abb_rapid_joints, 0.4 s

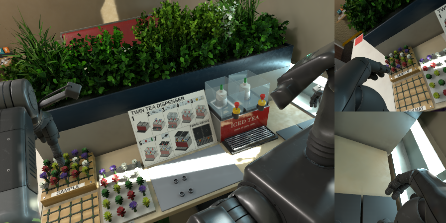R joints 103 115 -110 108 58 -49 45, 303 -625 972, 10 3 -99, 78 -63 6, 46, tips 15 16 124, 24 77 125, 6 77 125, -10 40 66, -21 39 59. L joints 10 114 20 94 111 -80 12, 376 462 1314, 0 0 -100, -100 0 0, 96, tips 15 12 123, 21 -106 124, 4 -106 125, -13 -107 122, -28 -104 102. Torso joints 345. Base. Camera -143 393 1670, 74 -36 -56, -51 -85 -13
T_ROB_R: MoveAbsJ [103.2,114.8,-109.6,108.3,58.4,-49.1,45.4], vmax, fine, tool0;
T_ROB_R: g_MoveTo 45.7;
T_ROB_R: Set_thumb [15.3,16.5,124.0];
T_ROB_R: Set_index [23.5,77.2,125.0];
T_ROB_R: Set_middle [6.0,77.1,125.3];
T_ROB_R: Set_ring [-9.9,40.3,66.0];
T_ROB_R: Set_little [-21.5,39.5,59.4];
T_ROB_L: MoveAbsJ [10.0,113.9,20.4,93.5,110.9,-80.0,11.6], vmax, fine, tool0;
T_ROB_L: g_MoveTo 96.0;
T_ROB_L: Set_thumb [15.0,12.0,123.1];
T_ROB_L: Set_index [21.1,-105.6,124.2];
T_ROB_L: Set_middle [4.0,-106.2,125.3];
T_ROB_L: Set_ring [-12.6,-106.9,121.5];
T_ROB_L: Set_little [-28.1,-104.4,102.2];
Set_torso [344.9];
Set_base [0.0,0.0,0.0];

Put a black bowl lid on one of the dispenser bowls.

T_ROB_R: MoveAbsJ [101.0,111.8,-116.4,91.3,84.2,-34.7,4.2], vmax, fine, tool0;
T_ROB_R: g_MoveTo 46.0;
T_ROB_R: Set_thumb [15.4,16.2,124.0];
T_ROB_R: Set_index [23.5,77.4,125.1];
T_ROB_R: Set_middle [6.0,77.3,125.4];
T_ROB_R: Set_ring [-9.9,40.3,66.1];
T_ROB_R: Set_little [-21.1,39.7,59.6];
T_ROB_L: MoveAbsJ [10.0,113.9,20.4,93.6,110.8,-80.0,11.6], vmax, fine, tool0;
Set_base [0.1,0.0,0.0];
